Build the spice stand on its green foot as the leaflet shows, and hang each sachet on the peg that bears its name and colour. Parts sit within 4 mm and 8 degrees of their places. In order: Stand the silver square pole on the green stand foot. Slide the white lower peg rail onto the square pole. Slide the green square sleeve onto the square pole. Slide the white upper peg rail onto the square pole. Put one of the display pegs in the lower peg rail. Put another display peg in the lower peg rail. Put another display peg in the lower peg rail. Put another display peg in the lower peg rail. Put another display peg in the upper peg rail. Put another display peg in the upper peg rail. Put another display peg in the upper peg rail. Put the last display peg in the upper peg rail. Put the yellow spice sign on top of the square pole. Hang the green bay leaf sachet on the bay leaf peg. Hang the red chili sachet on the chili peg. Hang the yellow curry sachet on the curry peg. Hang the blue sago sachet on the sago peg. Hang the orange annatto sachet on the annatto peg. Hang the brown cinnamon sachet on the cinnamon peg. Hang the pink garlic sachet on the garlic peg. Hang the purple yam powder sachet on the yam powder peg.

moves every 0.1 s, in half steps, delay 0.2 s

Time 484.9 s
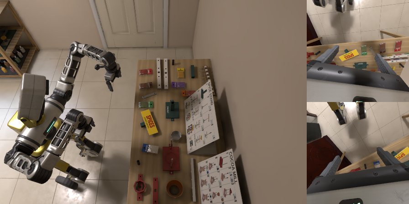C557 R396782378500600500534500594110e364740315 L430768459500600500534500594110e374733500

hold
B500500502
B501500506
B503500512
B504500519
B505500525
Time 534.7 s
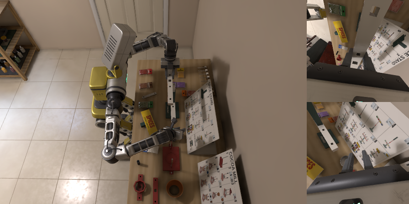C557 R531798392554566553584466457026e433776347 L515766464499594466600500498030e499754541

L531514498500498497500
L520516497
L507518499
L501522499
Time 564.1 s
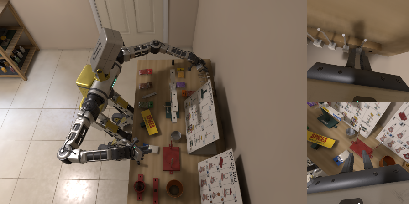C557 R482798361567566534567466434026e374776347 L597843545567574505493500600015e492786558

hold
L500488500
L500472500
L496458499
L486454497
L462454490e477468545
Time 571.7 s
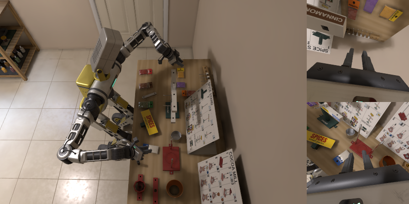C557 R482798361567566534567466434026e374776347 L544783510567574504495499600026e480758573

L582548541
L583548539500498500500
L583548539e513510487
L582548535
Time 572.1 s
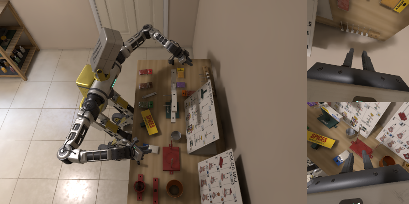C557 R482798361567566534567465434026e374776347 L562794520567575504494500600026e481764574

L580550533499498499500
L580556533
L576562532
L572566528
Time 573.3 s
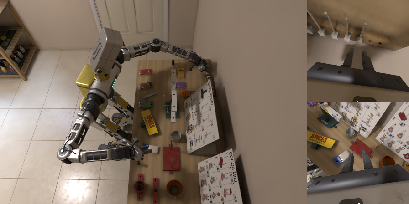C557 R482798361567566534567466434026e374776347 L598835537567574505492500600026e494781555

hold
hold
L499506496
L499514496
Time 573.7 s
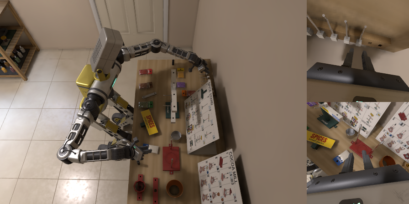C557 R482798361567566534567465434026e374776347 L598836537567574505492500600026e494781555

L500524497500502500500
L500528497
L499526499
L500520500
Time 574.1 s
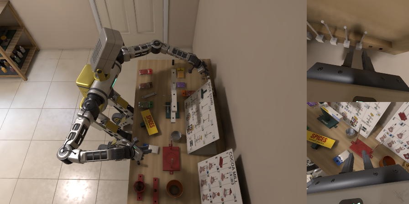C557 R482798361567566534567466434026e374776347 L598840536567574505493500600026e494783554

hold
L500502500
L499500501500500500474
hold
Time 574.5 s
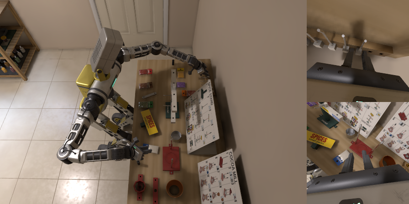C557 R482798361567566534567466434026e374776347 L598843536567574505493500600026e494785554

L500500500
hold
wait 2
L500488500
L500470500
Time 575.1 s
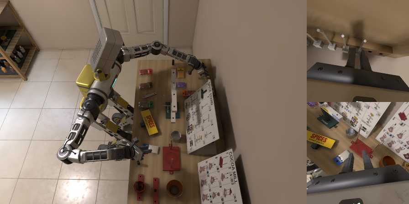C557 R482798361567566534567466434026e374776347 L598843536567574505493500600015e494785554

L497442497
L493420493
L480410483
L468408473500502500500e484450530
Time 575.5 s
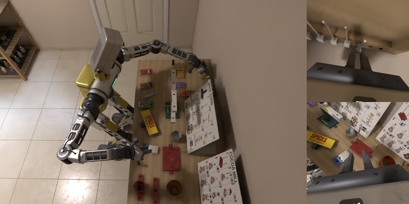C557 R482798361567566534567466434026e374776347 L597834535567574505493500600015e493780557

L458410466
L452414460
L448418456
L444422454501502501500
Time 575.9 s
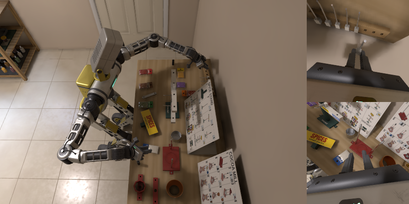C557 R482798361567566534567466434026e374776347 L590813529567574504494500600015e489770563

L443426450
L441428448499502501500
L440430447e492464500
L437432447500502500500e494462494
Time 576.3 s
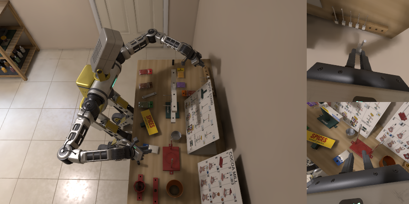C557 R482798361567566534567466434026e374776347 L577796519567574504495499600015e487763565

L434436444e496466490
L436440443499502501500e499468484
L434442441e500466480
L430444440500502500500e500464475
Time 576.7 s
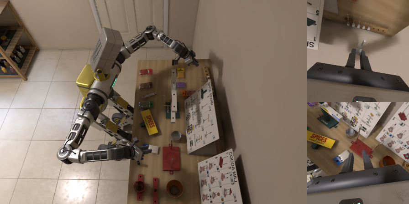C557 R482798361567566534567466434026e374776347 L563781507567574502497500600015e486755563

L427452437e500464472
L426458436500504500500
L426464436
L424472434
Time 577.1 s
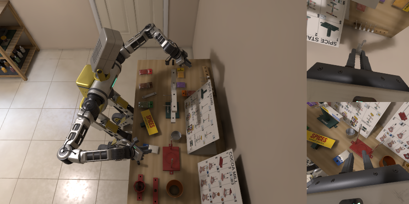C557 R482798361567566534567466434026e374776347 L547770493567574501498500600015e486747557

L422482431501502501500
L422492428e501466446
L426502424499502501500e499468439
L430510420e502476431
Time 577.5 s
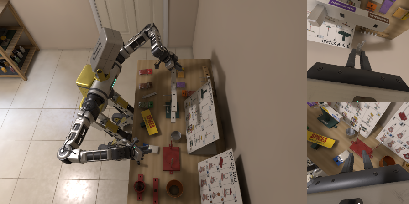C557 R482798361567566534567466434026e374776347 L530764478567574501500499600015e487740546

L437522419500502500500e504484424
L444534417e502490419
L453544415500502500500e502498417
L461552415e502506417
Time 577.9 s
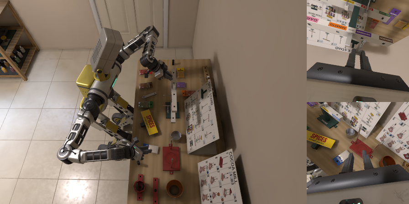C557 R482798361567566534567466434026e374776347 L515768460567574500501500600015e487736529

L473562418499504501500
L481566421
L494572425
L508578428499502499500
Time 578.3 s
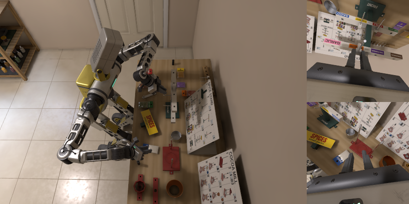C557 R482798361567566534567465434026e374776347 L507780442567575499502500600015e488740510

L526580438499504499500
L542580451e505544459
L553574465500502500500e505540470
L557562478
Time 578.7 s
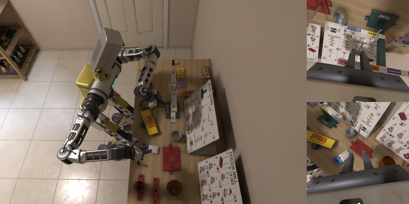C557 R482798361567566534567466434026e374776347 L510797427567574498504500600015e489749497

L547542488
L530524496
L514512500
hold
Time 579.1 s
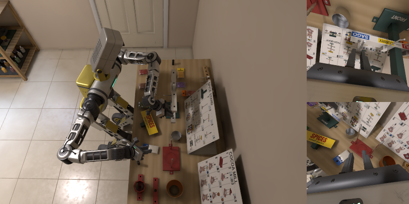C557 R482798361567566534567466434026e374776347 L520809422567574497504500600015e490756495

hold
L500498500
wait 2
L499502499
L499504499
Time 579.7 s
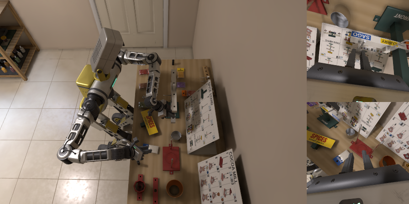C557 R482798361567566534567466434026e374776347 L522810422567574497504500600015e490757495

L499508499
L500512500
L500514500
L499514501
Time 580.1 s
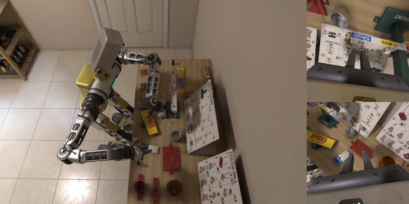C557 R482798361567566534567466434026e374776347 L521812422567574497504500600015e490757494

hold
L500502500
hold
hold
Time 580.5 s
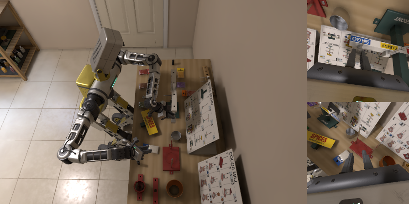C557 R482798361567566534567466434026e374776347 L521814422567574497504500600015e490758494

hold
hold
L501504501
L503508500
L503510500500498500500
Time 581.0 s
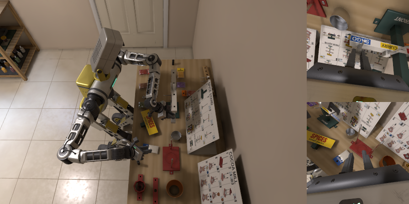C557 R482798361567566534567466434026e374776347 L521814422567574497504500600015e491759494

L503510500
L503510500501498499500
L503508500500498500500
L500504500500498500500
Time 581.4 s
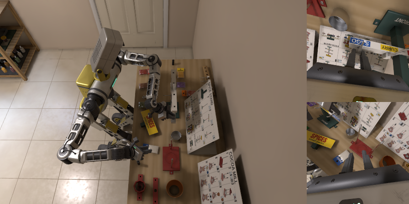C557 R482798361567566534567466434026e374776347 L522816422567574498503500600015e490760494

L500502500500498500511
hold
hold
hold
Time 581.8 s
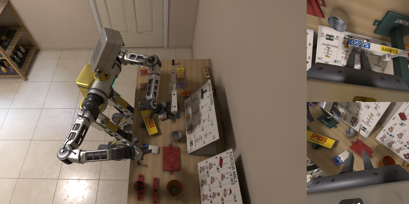C557 R482798361567566534567466434026e374776347 L522817422567574499502500600026e490760493

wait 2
L493490501
L482478501
L463458502e491468503
L452440505e487456504
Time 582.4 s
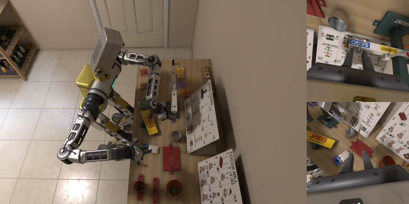C557 R482798361567566534567466434026e374776347 L521815422567574499502500600026e490760493

L449424514
L453416524
L467410538
L482410548
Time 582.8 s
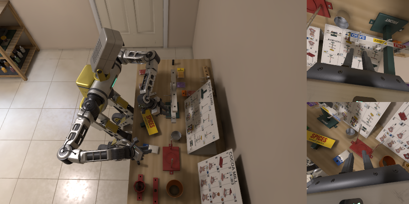C557 R482798361567566534567466434026e374776347 L509799425567574499502500600026e488749496

L499414557500498500500e497452557
L512420564
L523424570501498501500
L533430571501498501500
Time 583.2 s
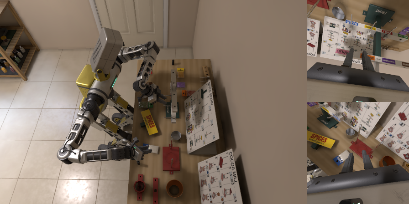C557 R482798361567566534567465434026e374776347 L508779437567574499501500600026e487739509

L542438574500498500500
L549446576500498500500
L559458577e496496571
L566468576500498500500e496502568
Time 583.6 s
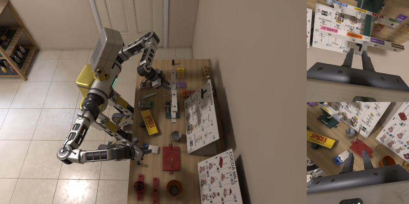C557 R482798361567566534567466434026e374776347 L517765454567574500500500600026e488736525

L573482572e502514559
L578494569500498500500e505520554
L581508566e507524547
L583518562501498499500
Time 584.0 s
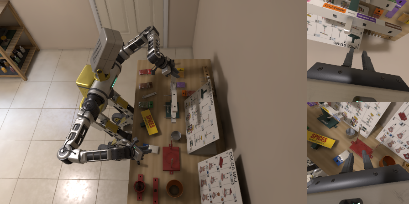C557 R482798361567566534567465434026e374776347 L533761470567575500499500600026e488739539

L583528559
L580536556500498500500
L577544556
L574550556500498500500
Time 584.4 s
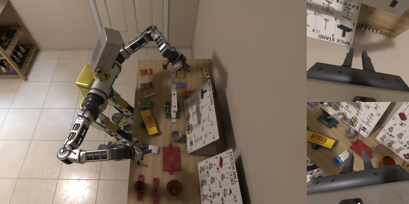C557 R482798361567566534567465434026e374776347 L551766483567575501498500600026e490746547

L570556555e504532524
L564562552499498499500e503530523
L562566552
L560570550501498499500
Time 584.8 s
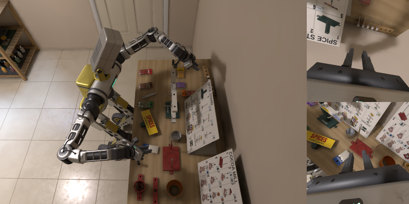C557 R482798361567566534567466434026e374776347 L567779496567575502497500600026e491753553

L556572549
L553576546500498500500
L552578547
L549580547e506534503
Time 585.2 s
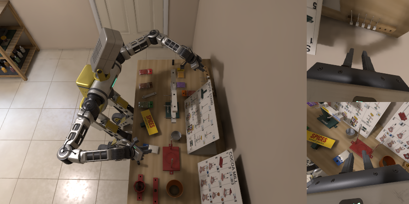C557 R482798361567566534567465434026e374776347 L580795507567574503495500600026e492762555

L548580546499498499500e504530499
L546580544
L545582543
L542582543500498500500
